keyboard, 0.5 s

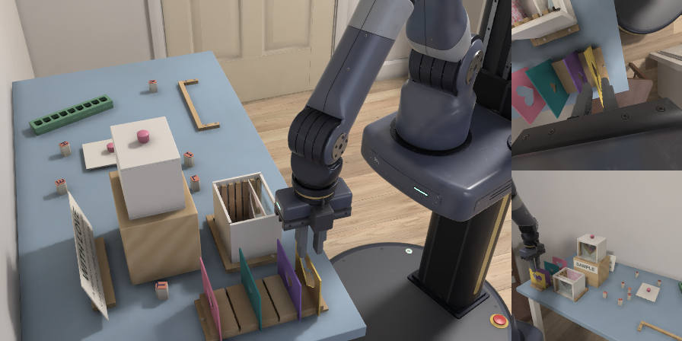R 83 745 730, -1 100 0, 95 1 30, 18. Camera 862, 0 62 78, 100 1 0

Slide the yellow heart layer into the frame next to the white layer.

> d1 f17 s1
